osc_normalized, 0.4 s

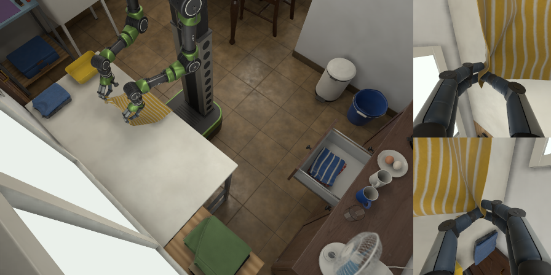R 527 -99 428, 62 16 -76, 74 19 64, 0, tips 0 -3 141, 12 5 144, -12 6 145. L 527 123 428, 63 -17 -76, -74 20 -65, 0, tips 0 2 140, 12 -5 144, -12 -6 145. Base. Camera 741 1008 1827, -28 -31 -91, -69 72 -3

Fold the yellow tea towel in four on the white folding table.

[0.011, 0.002, -0.006, 0.000, 0.000, 0.000, 1.00, 0.000, 0.000, 0.000, 0.000, 0.000, 0.000, 0.000, 0.000, 0.000, 0.011, 0.002, -0.006, 0.000, 0.000, 0.000, 1.00, 0.000, 0.000, 0.000, 0.000, 0.000, 0.000, 0.000, 0.000, 0.000, 0.000, 0.000, 0.000]
